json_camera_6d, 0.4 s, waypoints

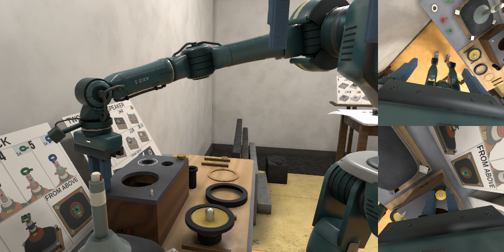R -201 132 618, 0 97 23, -84 -12 54, 23. L 131 -93 271, 1 97 23, -38 -21 90, 110. Base. Camera 417, -1 -97 -23
{"right": {"position": [-0.201, 0.132, 0.618], "rotation": [-0.550, 0.194, -0.813, -0.835, -0.124, 0.535], "gripper": 0.023}, "left": {"position": [0.131, -0.093, 0.271], "rotation": [-0.926, 0.094, -0.366, -0.378, -0.209, 0.902], "gripper": 0.110}, "base": [0.000, 0.000, 0.000]}

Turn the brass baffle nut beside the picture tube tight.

{"right": {"position": [-0.201, 0.132, 0.617], "rotation": [-0.561, 0.193, -0.805, -0.828, -0.127, 0.546], "gripper": 0.038}, "left": {"position": [0.131, -0.093, 0.271], "rotation": [-0.926, 0.094, -0.366, -0.378, -0.209, 0.902], "gripper": 0.110}, "base": [0.000, 0.000, 0.000]}
